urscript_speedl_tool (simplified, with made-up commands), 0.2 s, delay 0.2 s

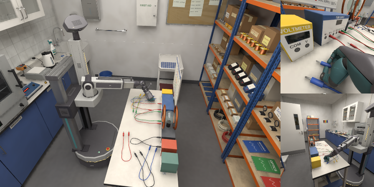R 160 1158 1461, 45 88 16, 28 3 -96, 0, tips 20 32 103, 19 59 102, 6 36 87, -8 32 78, -18 32 70. Base. Camera 1152, 0 59 81, 100 -1 0

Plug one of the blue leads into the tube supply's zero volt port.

speedl(in_tool([0.004, -0.001, 0.004, 0.00, 0.00, -0.02]), a=5)
rq_move(255)
set_thumb([0.002, 0.015, -0.014])
set_index([0.002, -0.012, -0.009])
set_middle([0.000, -0.008, -0.015])
set_ring([0.000, -0.005, -0.012])
set_little([0.002, -0.001, -0.012])
set_base([0.000, 0.000, 0.00])
